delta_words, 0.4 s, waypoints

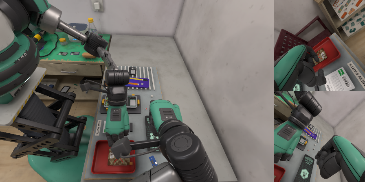R 72 357 192, -1 97 26, -1 -26 97, 0, tips 21 44 81, 18 47 124, 6 44 74, -10 40 66, -22 38 60. L -56 471 188, 1 100 -1, -3 1 100, 13, tips 17 -26 107, 17 -66 108, 6 -44 74, -10 -40 66, -21 -38 60. Base. Camera 538, 5 75 66, 100 -6 0

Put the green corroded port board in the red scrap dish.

R right 0 tipaway 0t500500500i500501501m500500500r500500500l500500500 L left 32 away 98 tipaway 0 close 8t500496498i501506498m500500499r500500499l500499499 B500500500
